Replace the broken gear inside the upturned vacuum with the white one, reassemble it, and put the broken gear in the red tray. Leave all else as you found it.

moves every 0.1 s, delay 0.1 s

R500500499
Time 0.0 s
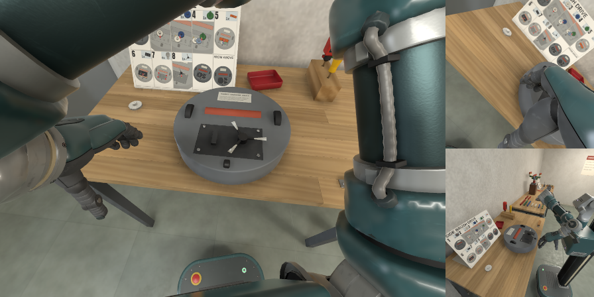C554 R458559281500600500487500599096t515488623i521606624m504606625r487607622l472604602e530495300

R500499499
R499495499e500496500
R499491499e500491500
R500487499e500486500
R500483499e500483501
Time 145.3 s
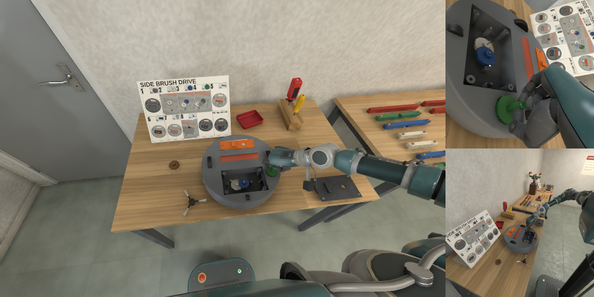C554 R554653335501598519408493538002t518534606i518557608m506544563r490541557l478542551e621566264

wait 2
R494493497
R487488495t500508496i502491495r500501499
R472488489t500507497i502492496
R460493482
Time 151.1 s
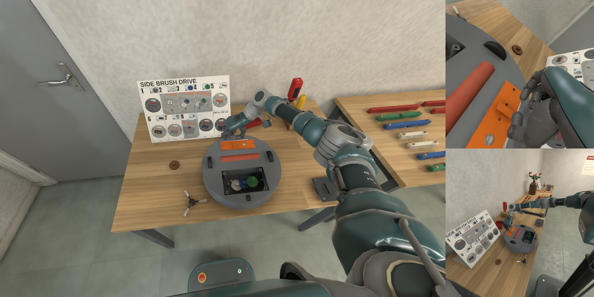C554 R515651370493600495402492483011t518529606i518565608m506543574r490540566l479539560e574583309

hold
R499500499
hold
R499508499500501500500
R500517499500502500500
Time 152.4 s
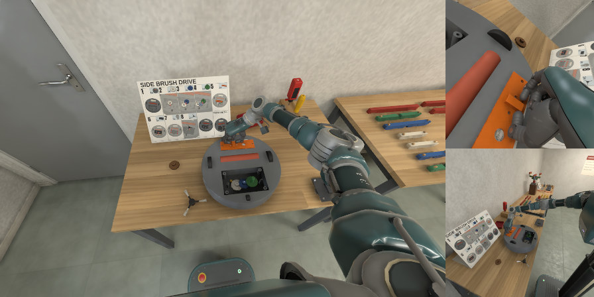C554 R515659371494600496401493486009t517530605i518565608m506543574r490540566l479539560e571586309

Ri500495500
Ri500500499
Rt501500500i501496498r500500499l500500499
Rt501504498i501493496m500500497r500500497l501500498
Rt501506497i502491495l501500497
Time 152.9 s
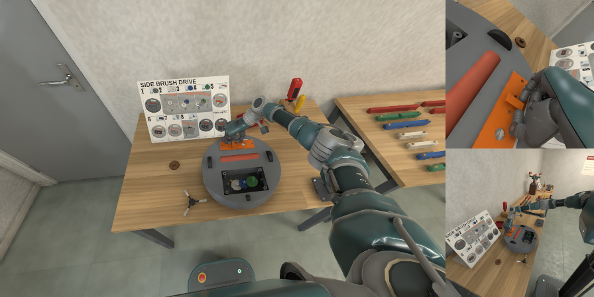C554 R515659371494600496401493486004t517533605i518561608m506543574r490540566l478539560e571586309

Ri501493497m500500497r500500497
Rt501508498i502492497m500500497r500500497l501500497
Ri501492497m500500497r500500497
Rm500500497r500500497l501501498
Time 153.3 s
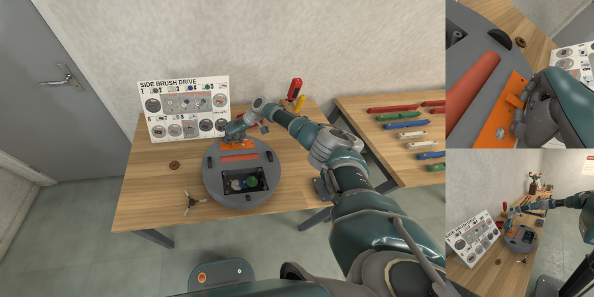C554 R515659371494600496401493486002t518534605i518559607m507543570r490540562l479539556e571586309

Rt501507497m500500497r500500497l500500498
hold
Rm500500497r500501497l500500498
hold
R499496498
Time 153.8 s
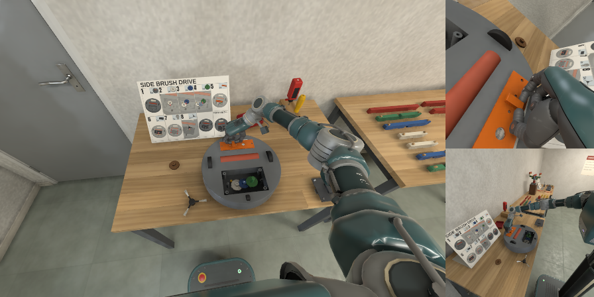C554 R515659371494600496401493486002t518534605i518559607m507543565r490541558l479539553e571586309

R499491498m500501498r499501499l500501499
R500485493
R501482485
R504486470m500501499r500501499l500501499
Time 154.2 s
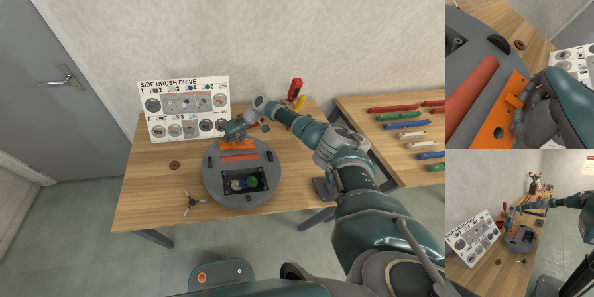C554 R515655369494600496401493486002t518534606i518559608m507544563r490542557l479540552e574585308

R506493455500499500500
R507498446e541495475
R506499444e538493475
R506500444499499500500e534494474
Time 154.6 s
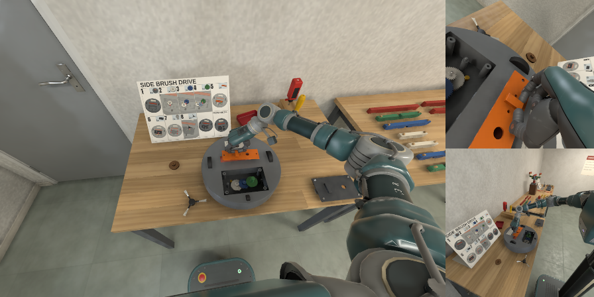C554 R517652351494600496401494485003t518534606i518559608m507545562r490542556l478541551e590583300

R506501445e530494474
R505500454
R503500465
R501500480499499500500
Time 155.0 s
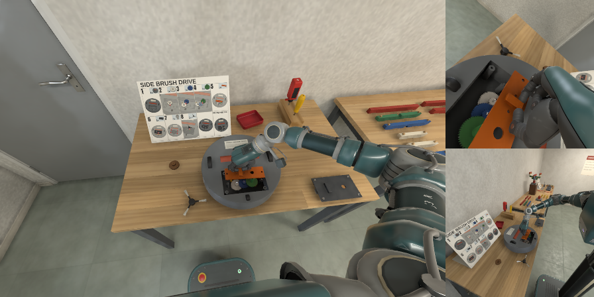C554 R520652330494600496401494485003t518534606i518559608m507545562r490542556l478541551e603580289

hold
R499499499
hold
hold
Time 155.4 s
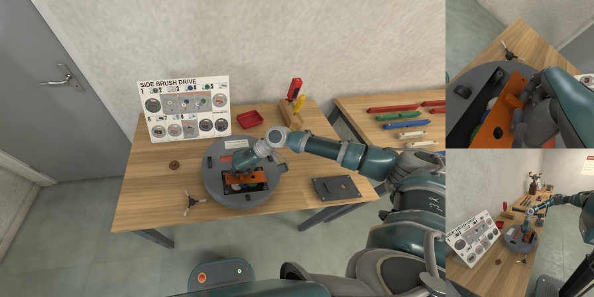C554 R520652327494600495402494484003t518534606i518559608m507545562r490542556l478541551e605579287

hold
hold
R500500499
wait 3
R500502500501499498500
R500505501502498497500
R499506500502498498500
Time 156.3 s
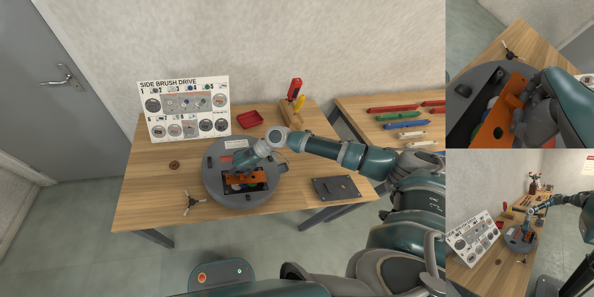C554 R521653327495600496402495483003t518534606i518559608m507545562r490542556l478541551e605579287

R499506499
hold
hold
hold
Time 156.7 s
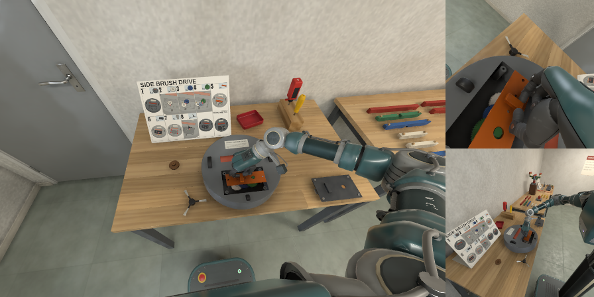C554 R521655327497600497402496481003t518534606i518559608m507545562r490542556l478541551e604580288

R499509499500500499500
R499517499
R499515499
R499507499t500508496r500501500l500501500
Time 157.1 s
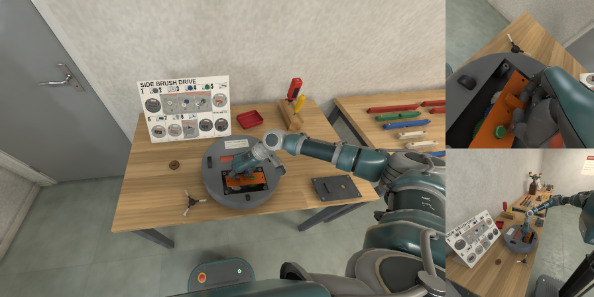C554 R521659327498600497402497481003t518534606i518559608m507545562r490542556l478541551e603582288

R499502498
R499501498t500509495i502491496
R500501498
R500501499
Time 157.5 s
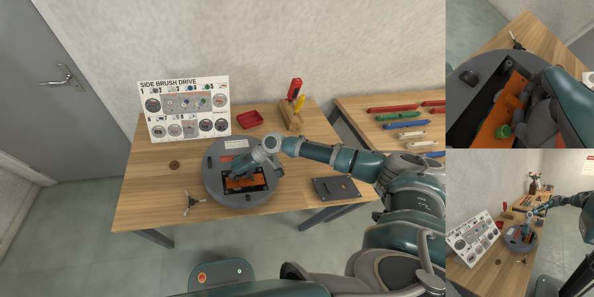C554 R521661327498600497402497481003t518534606i518559608m507545562r490543556l478542551e602583288

R500501500
R499502500
R499502499
R499502499
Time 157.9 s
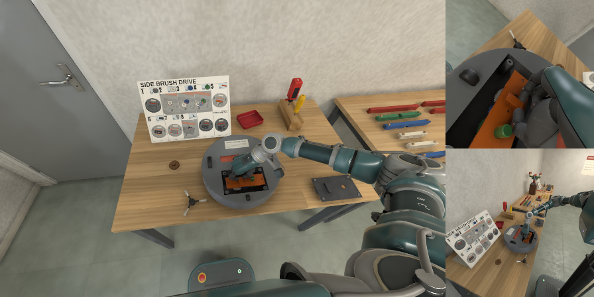C554 R521662327498600497402497481003t518534606i519559608m507545562r490543556l478542551e602583288

R499502499
hold
hold
hold
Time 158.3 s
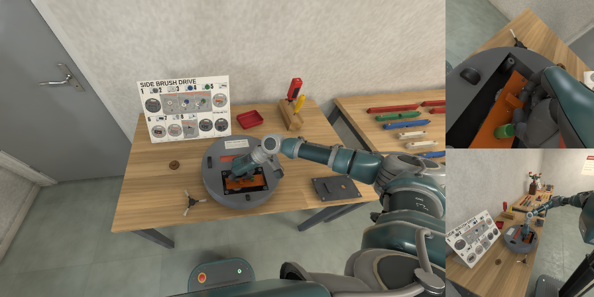C554 R521663327498600497402497481003t518534606i519559608m507545562r490543556l478542551e602584288

Rt500505498i500495498
Rt500500499i500499500
Rt500499500i500501500
Rt500498500i500502500
Rt500497500i500503499
Rt500497501i500503500
Rt500497500i500504500m500500501
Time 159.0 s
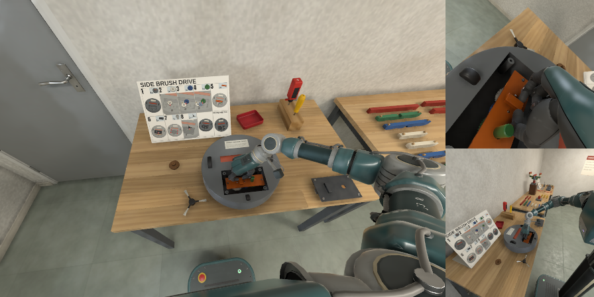C554 R521663327498600497402497481006t518532606i519561608m507545562r490543556l478542551e602584288

Rm500499505r500500503l500500503
Ri499502500m500499506r500499504l501498505
Rm500500506r500496505l501497506
R500495499m500500506r500498506l500499503
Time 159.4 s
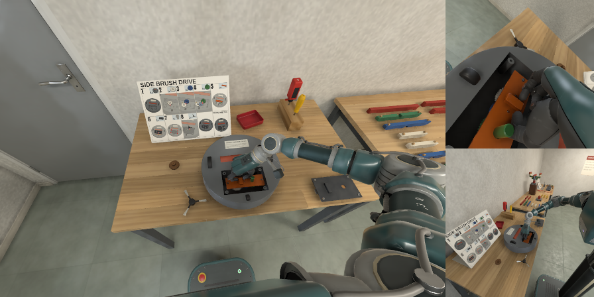C554 R521663327498600497402497481010t518529606i518565608m507544566r490543559l478542553e602584288

R500487499m500500505r500500504l500500502
R499478499m500499504r500501503l500500502
R499473498r500500502
R499473498e506485501
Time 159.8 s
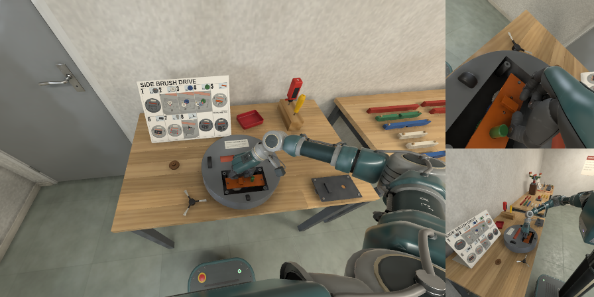C554 R521658327498600497402497481010t518529606i518565608m507544573r490541564l478540557e603582288

R499476499r500499501l501500501e505487501
R499483499
R499492499499500500500
Rl500499501
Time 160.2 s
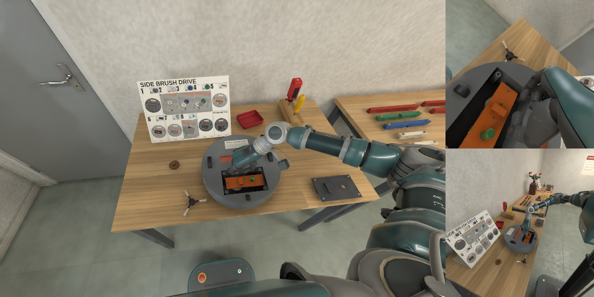C554 R521648327498600497402497481010t518529606i518565608m507543574r490540566l479540559e605577288

hold
hold
Rt500499502i500501502m500500501
Rt500493510i499509511m499501512
Rt501479517i501525517m498515535
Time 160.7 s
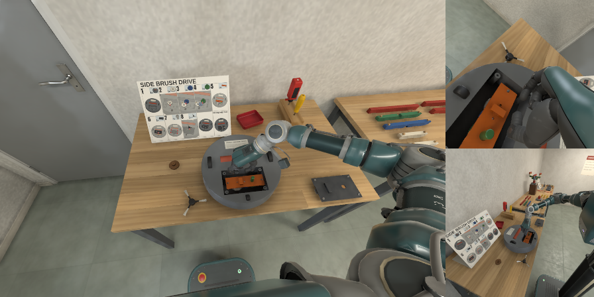C554 R521648327498600496402497481010t518529606i518565608m507543574r490540566l479539560e605577288

Rt500468516i503533514m499537547
Rt498468508i506529505m501558538
Ri506515499m502548517
Rt497490498i504506498m501530502
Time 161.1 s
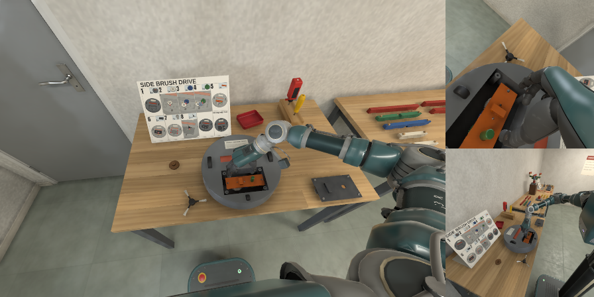C554 R521648327498600496402497481076t518498625i520600626m505577623r490540566l479539560e605577288

hold
hold
R506497498t500502500i500499500m500497500
R516494497t500508501i500494500m500491500
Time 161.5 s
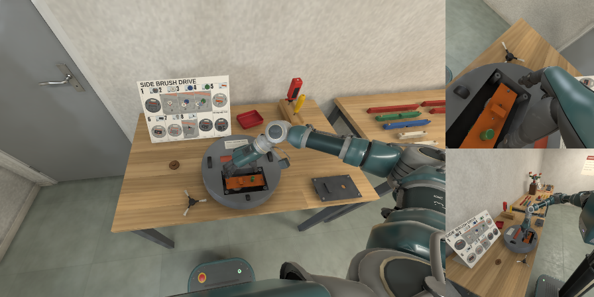C554 R521648327498600496402497481096t515488623i524602625m506606625r490540566l479539560e605577288

R530494497501501500500t500512501i500491500m500487500
R541495496t500515501m500488500
R547497496501501499500t500513500i500492499m500488500
R550499495t500512500i500490499m500488500
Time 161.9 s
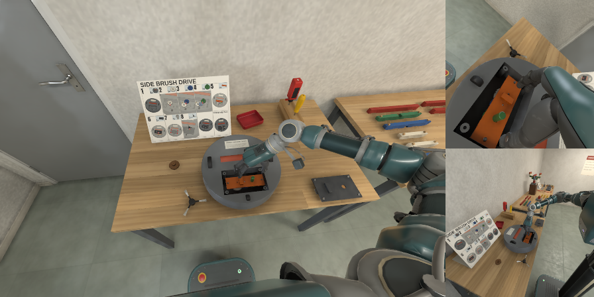C554 R533646326498600497402497482078t515500624i524593626m506594625r490540566l479539560e612573281

R551500496500501499500t500513500i500489500m500488500
R551500496t500513500i500488500m500488500
R550499496501501500500t500510500i500488500m500488500
R551500495t500509500i500488500m500488500
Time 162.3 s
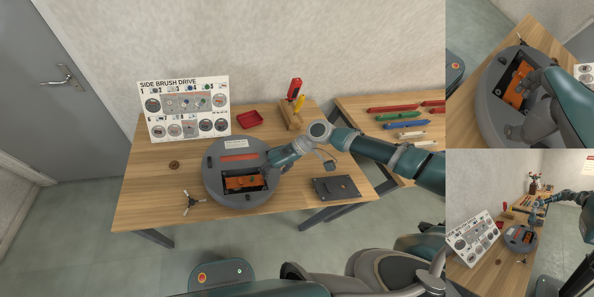C554 R554645325498600498401498483049t515516625i524581625m506579625r490540566l479539560e618567270

R551501495501502499500t500499500i500499500m500499500
R550504496t500506499i500497500m500497499r500501499l500501498
R549509496500501499500t500502500i500496500m500498500r500501500l501500500
R548514496500501499500t500504500i500495500m500496500
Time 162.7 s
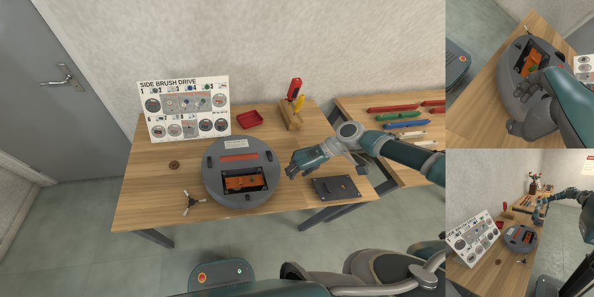C554 R576646323498600499401498485036t515521624i524573625m506571625r490540566l478539560e622562262

R547518495501501499500t500501500i500499500m501500500r500500501l500500501
R546519495501501499500t500509498i500496499m500496499r500500499l500500499
R545519496t500501500i500499500m500499500r500499500l500501500e497505506
R542518496500501499500t500506499i500496499m500496499r500500499l500500499
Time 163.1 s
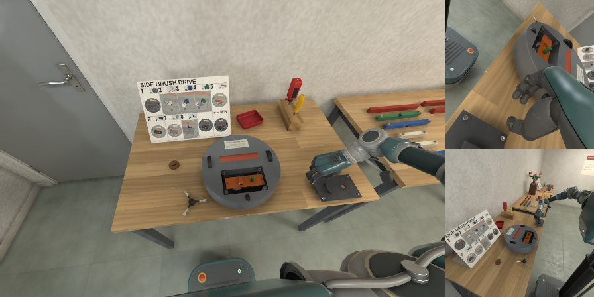C554 R597653321499600500401499487026t515526624i524568625m507568625r490541566l479539560e622562260

R532513497501501499500t500497501i500501500m500501501r500500501l500500501
R521509497
R510504498i500502501
hold
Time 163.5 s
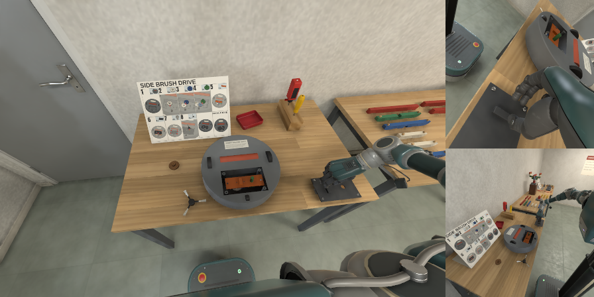C554 R612660320499600500401499488023t515528624i524566625m506567625r490540566l479539560e621565262

hold
hold
R499509499500501500500
R499519498
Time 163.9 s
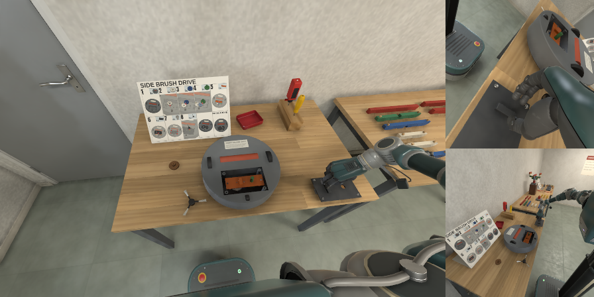C554 R613661320500600501401500488025t515527624i524567626m506567625r490540566l479539560e621566262

R499520498
R499514499
R498507499
hold
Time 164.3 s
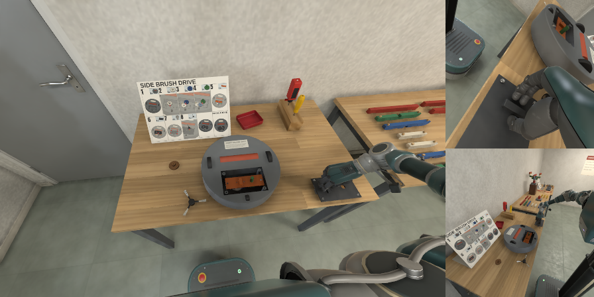C554 R613668320499600500401499489025t515527624i524567626m506567625r490540566l479539560e619570265

R499501498t500505500i500494500m500495500
hold
Ri500494500m500495500
Rt500505500i500493500m500495500
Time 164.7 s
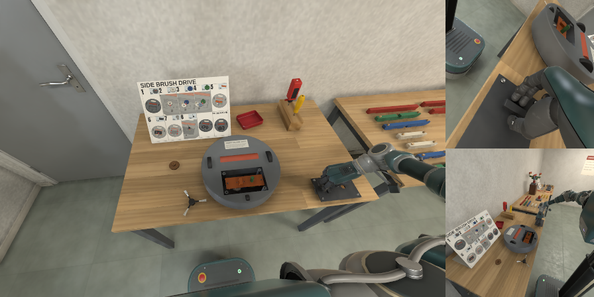C554 R613668320499600501401499489020t515529624i524564626m506564626r490540566l479539560e619570265

Ri500494500m500495500
Rt500505500i500493500m500494500
Rt499500500i500499499m500494500
R500502498500500499500t500507498i499495498m500497498r500500499l500500499
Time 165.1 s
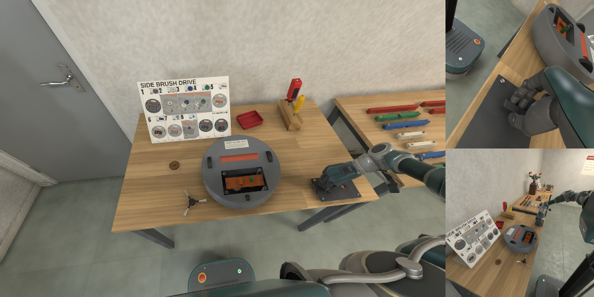C554 R613668320499600501401499489011t515532625i524558627m506559626r490540566l479539560e620570265

Rt501514496i498493497m500495497r500500497l500500497
Rt502519493i498490496m499493495l501500497
Rt502518494r500500497
Ri498489497m499492496r500500497l501501497
